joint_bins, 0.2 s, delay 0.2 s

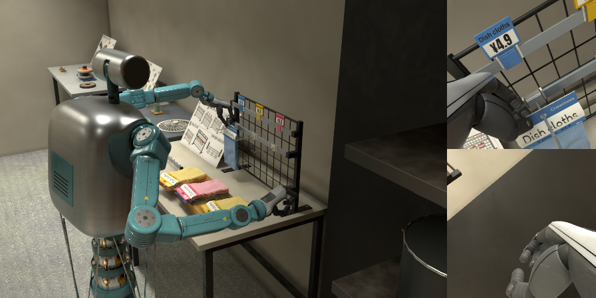R joints -49 40 50 116 23 7 38, 379 -565 263, 81 -14 -57, 56 -10 82, 6, tips 18 32 107, 18 62 108, 6 43 74. L joints 90 26 -74 58 73 -50 26, 720 155 274, 8 -27 -96, -98 15 -13, 0, tips 16 -42 123, 19 -54 125, 5 -56 125. Torso joints 294. Base. Camera -676 -1474 1005, 60 71 -37, 76 -64 0

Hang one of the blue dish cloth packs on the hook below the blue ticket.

128 128 128 128 128 128 128 15 128 128 128 128 128 128 128 128 128 128 128 128 128 128 128 128 5 127 130 128 128 125 128 128 125 128 128 128 128 128
